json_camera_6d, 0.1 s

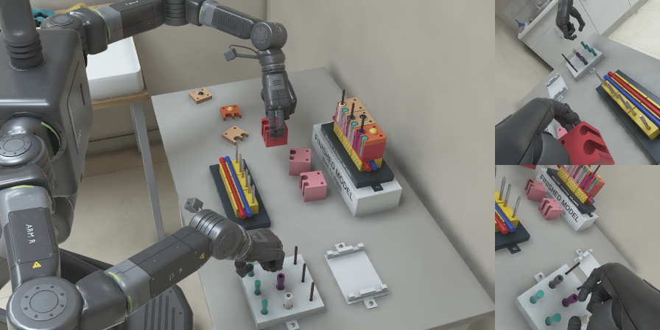R 21 210 1127, 1 73 68, 81 -41 42, 11, tips 17 28 106, 18 65 108, 7 44 74, -10 40 66, -21 39 60. L 64 -102 1404, 2 73 68, -21 -66 72, 51, tips 15 -14 124, 23 -80 125, 7 -80 125, -10 -41 57, -22 -40 52. Base. Camera 1037, -1 -73 -68
{"right": {"position": [0.021, 0.210, 1.127], "rotation": [-0.590, -0.544, 0.597, 0.807, -0.411, 0.424], "gripper": 0.011, "thumb": [0.017, 0.028, 0.106], "index": [0.018, 0.065, 0.108], "middle": [0.007, 0.044, 0.074], "ring": [-0.010, 0.040, 0.066], "little": [-0.021, 0.039, 0.060]}, "left": {"position": [0.064, -0.102, 1.404], "rotation": [-0.978, 0.156, -0.137, -0.206, -0.662, 0.721], "gripper": 0.051, "thumb": [0.015, -0.014, 0.124], "index": [0.023, -0.080, 0.125], "middle": [0.007, -0.080, 0.125], "ring": [-0.010, -0.041, 0.057], "little": [-0.022, -0.040, 0.052]}, "base": [0.000, 0.000, 0.000]}

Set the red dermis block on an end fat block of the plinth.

{"right": {"position": [0.021, 0.209, 1.127], "rotation": [-0.590, -0.544, 0.597, 0.807, -0.411, 0.424], "gripper": 0.011, "thumb": [0.017, 0.028, 0.106], "index": [0.017, 0.066, 0.108], "middle": [0.007, 0.044, 0.074], "ring": [-0.010, 0.041, 0.066], "little": [-0.021, 0.039, 0.059]}, "left": {"position": [0.033, -0.076, 1.342], "rotation": [-0.973, 0.168, -0.160, -0.231, -0.657, 0.718], "gripper": 0.036, "thumb": [0.016, -0.032, 0.121], "index": [0.023, -0.071, 0.124], "middle": [0.007, -0.070, 0.123], "ring": [-0.010, -0.041, 0.057], "little": [-0.021, -0.041, 0.051]}, "base": [0.000, 0.000, 0.000]}
